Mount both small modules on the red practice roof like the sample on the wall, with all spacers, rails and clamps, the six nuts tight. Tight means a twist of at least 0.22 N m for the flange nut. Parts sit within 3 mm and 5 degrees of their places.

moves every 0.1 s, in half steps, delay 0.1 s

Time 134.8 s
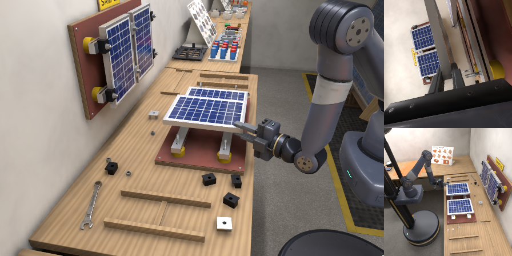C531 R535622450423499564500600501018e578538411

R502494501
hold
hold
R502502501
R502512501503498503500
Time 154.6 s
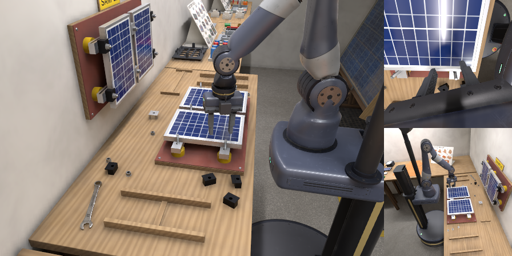C531 R523628446500600501599500516050e573502449

R468494395498478501500
R473504412498480501500
R478520433498486501500
R484538455498490501500
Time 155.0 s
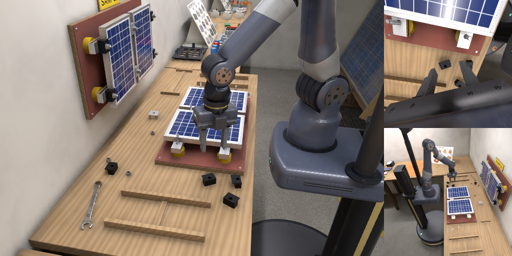C531 R516628425500600501595500531050e566505441

R491548473498494501500
R497544488
R499528496
R502514499
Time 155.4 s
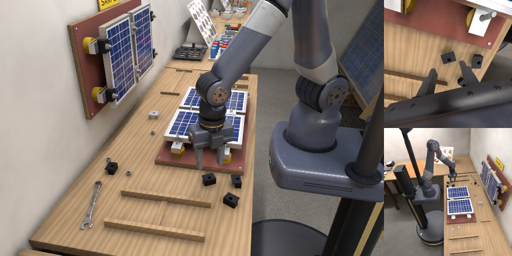C531 R514638420500600500594500534050e557509437

hold
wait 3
R501498502
R501498504
hold
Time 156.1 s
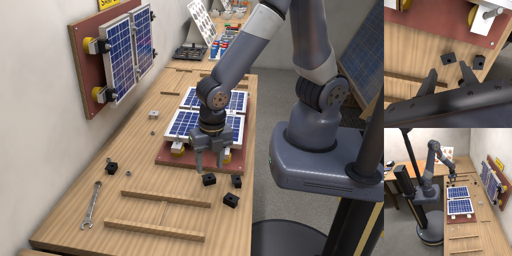C531 R514639420500600500594500534050e557509437

hold
R501500502
R502512501
R505526503500498500500
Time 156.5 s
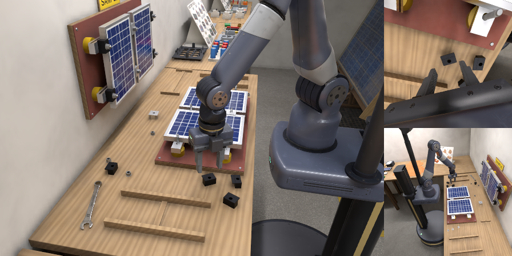C531 R515641420500600500594500534050e556509437

R507540502
R505548503
R503544503
R502532501
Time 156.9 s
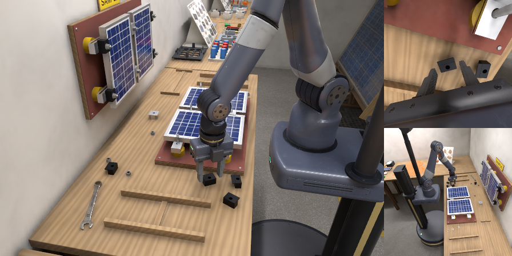C531 R515649420500600500594500535050e549514434

R502516501
hold
hold
hold
R502498501500500500478
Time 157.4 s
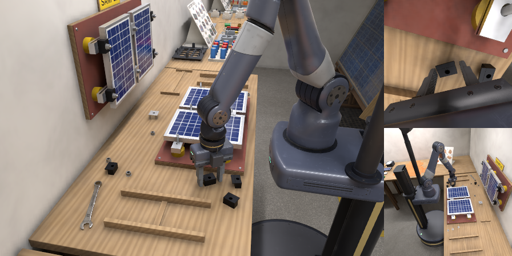C531 R515651420500600500594500535050e547515433

hold
hold
hold
hold
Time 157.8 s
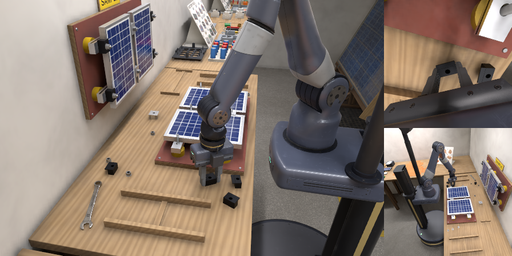C531 R515651420500600500594500535035e547515433

hold
R499494502500500500493
R495482505500502500500
R488468518500508500500
R474454536498518501500
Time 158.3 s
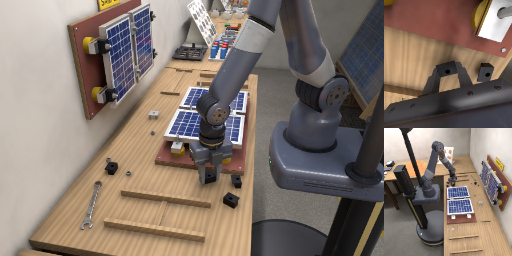C531 R514648422500600500595500532035e549513435

R460440552498526501500
R447426566500534500500
R441418573502538499500
R441416575502540499500
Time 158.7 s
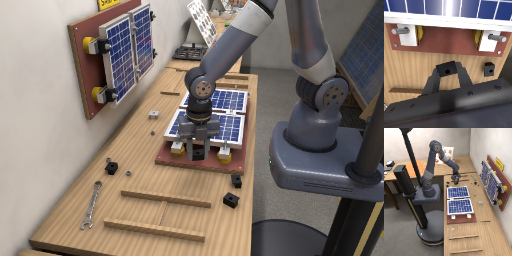C531 R503632435500600499600500508035e556508445

R444420570500536500500
R449428565500532500500
R461444549501526502500
R475464531502518501500
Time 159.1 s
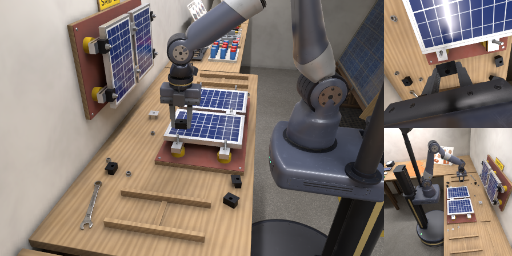C531 R492617449500600499599500484035e559506451

R488480518
R496494507500502500500
hold
hold
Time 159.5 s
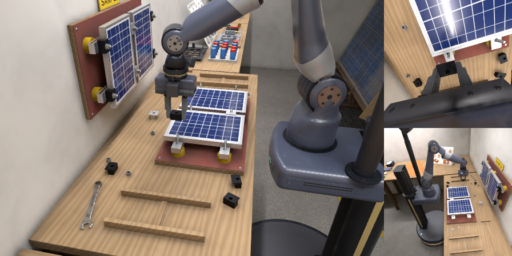C531 R490615451500600500598500480035e559506452

hold
hold
hold
R502500499
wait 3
R502510501
R504522499
R504540499
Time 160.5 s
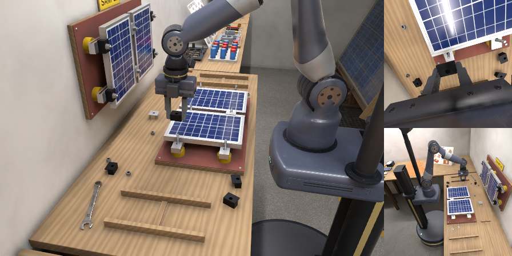C531 R491617451500600500598500480035e558507452

R504552501
R502548501
R502532501
R502522499
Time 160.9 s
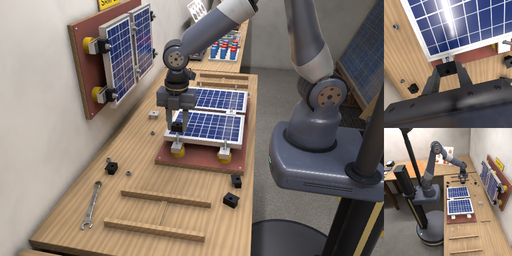C531 R491627450500600500598500480035e552510451

R502520499
R502528499
R500538500
R500534500
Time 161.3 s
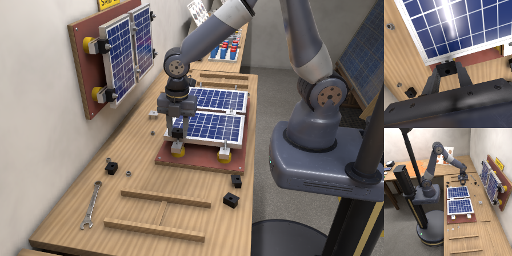C531 R491633450500600500598500480035e548512451

R502526499
R502512499
hold
hold
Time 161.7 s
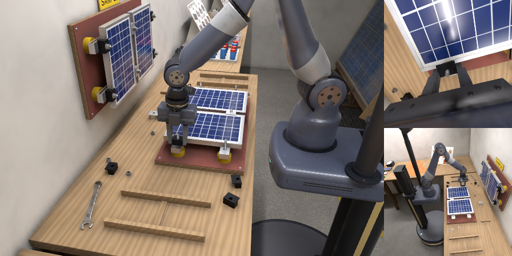C531 R491637450500600500598500480035e546514451

R500500500498500501515
hold
hold
R502498499
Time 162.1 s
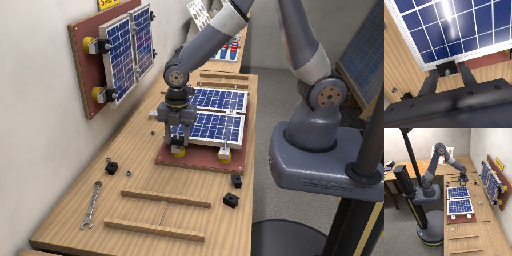C531 R491638450500600499598500480050e545514451

R502490499
R500478500500502500500
R494466500500508500500
R482458494500518500500
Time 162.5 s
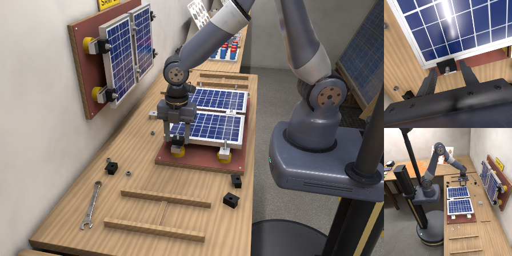C531 R490633450500600499597500478050e548512451

R464466489500534500500
R446486483500550500500
R432504477500562500500
R421514473499572498500
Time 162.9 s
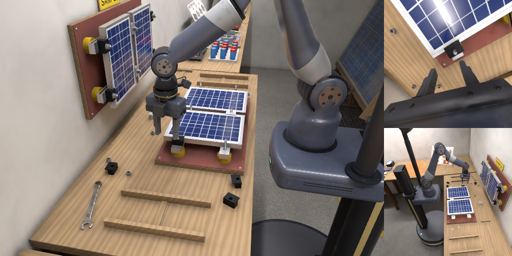C531 R479630446499600500584500445050e543515449

R416518472498578501500
R416520472498578501500
R416520470500578500500
R416520472500578500500
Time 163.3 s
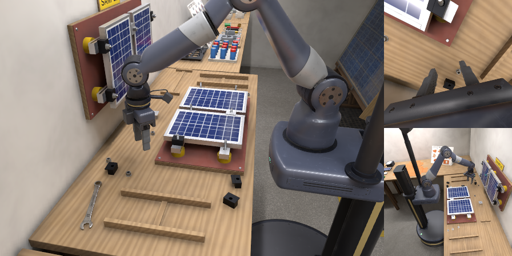C531 R460634440500600500540500408050e529527446

R419518474499576502500
R430516477499566502500
R448510483500552500500
R466506488500534500500
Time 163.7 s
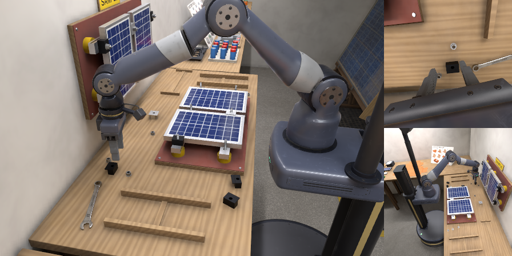C531 R444638435501600500491500400050e519540443

R482502494499518502500
R494500500
hold
R502498501500500500500
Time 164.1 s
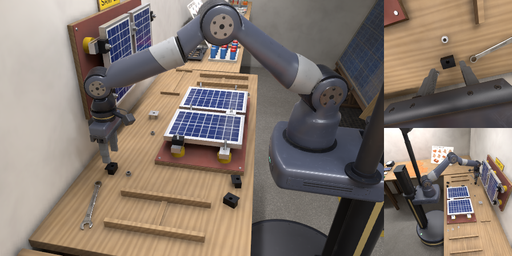C531 R442638434500600500483500402050e518543443

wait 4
R503496503
hold
hold
hold
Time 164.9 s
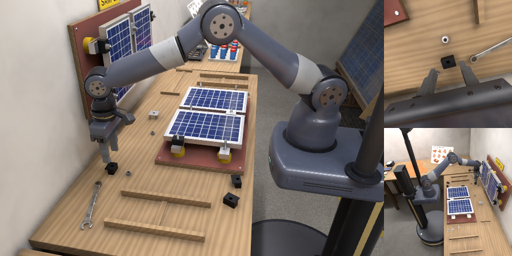C531 R442638434500600500483500401050e518543443

R504512501
R504528501
R504542501
R506550500500502500500
R504544499
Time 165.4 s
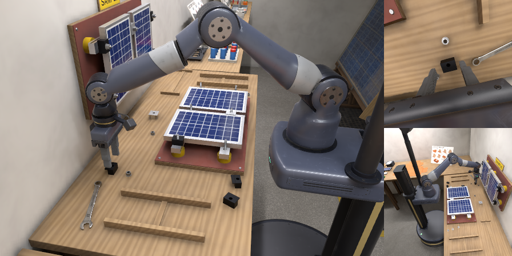C531 R442646434500600500483500402050e516546443

R502530499
R502514501
hold
hold
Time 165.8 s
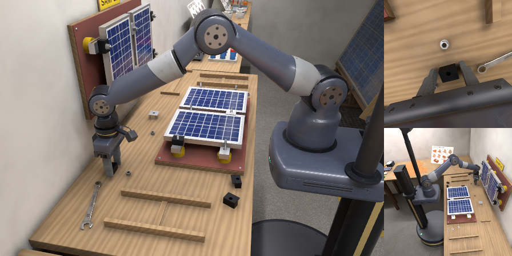C531 R443651434500600500482500402050e514548442

hold
R502498501500500500478
hold
hold
hold
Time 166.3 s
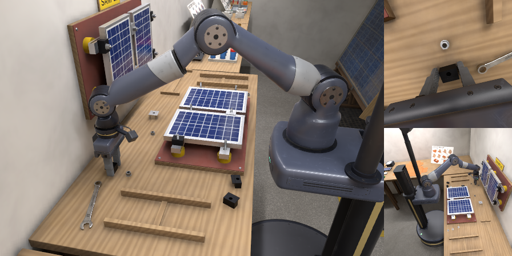C531 R443651434500600500482500402036e514548442

hold
hold
R501492502
R502480501
R508466500
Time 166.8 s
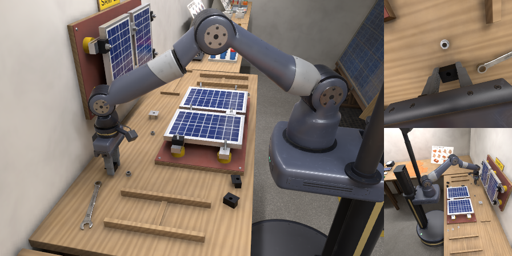C531 R443650434500600500482500402035e515548442

R520454497
R536456497
R553470496500498500500
R560480507500494500500
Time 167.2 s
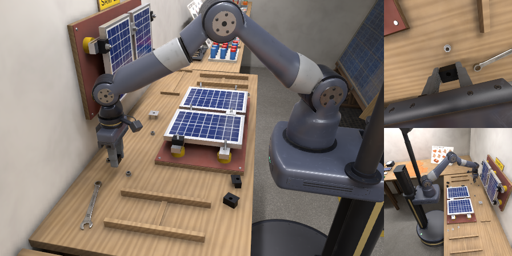C531 R450642433500600500483500402035e521538442

R554484525500488500500
R547482554500480500500
R546480581500472500500
R549478599500466500500
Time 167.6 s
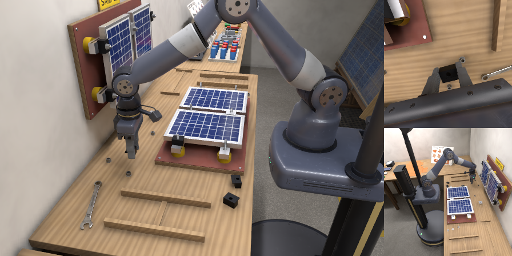C531 R460638443500600500497500400035e528528448

R551476609500462500500
R549476609502462499500
R550474613502460499500
R552474611502460499500
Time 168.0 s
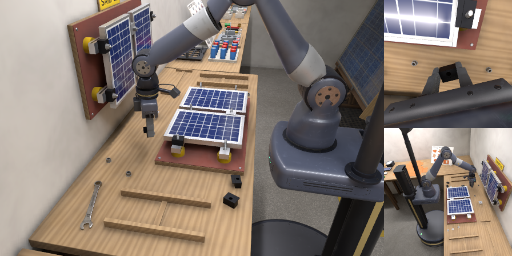C531 R471633468499600500526500404035e537521459

R551476609502462499500
R552476611502460499500
R552476611500460500500
R552476611500460500500
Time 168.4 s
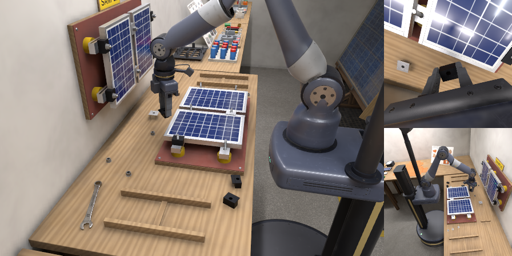C531 R482628491499600499553500415035e545516470

R551478609502460499500
R549476609502460499500
R550476611502460499500
R552476611502460499500
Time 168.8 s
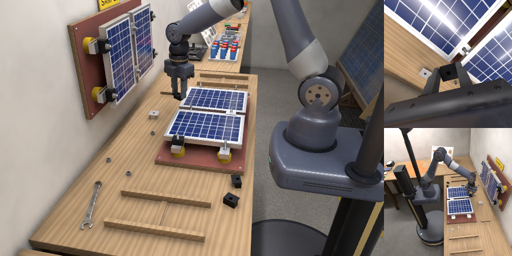C531 R493623515500600499576500435035e552515479

R551476609502460499500
R551476609502460499500
R552478611502460499500
R545478600502464499500
